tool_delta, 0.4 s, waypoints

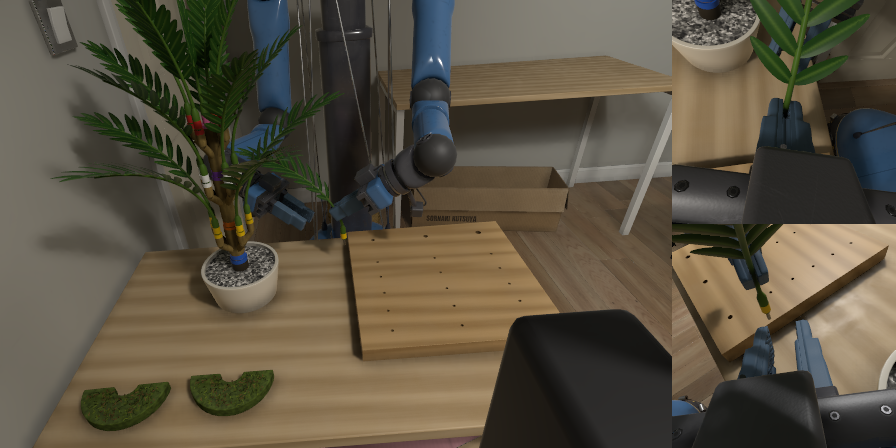R -93 452 719, 81 40 -42, -46 0 -89, 22. L -19 429 705, -80 58 17, 21 1 98, 4. Base. Camera 1264, -3 55 84, 100 6 0

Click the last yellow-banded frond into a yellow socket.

R500500500 L529488532489504507496 B500500500
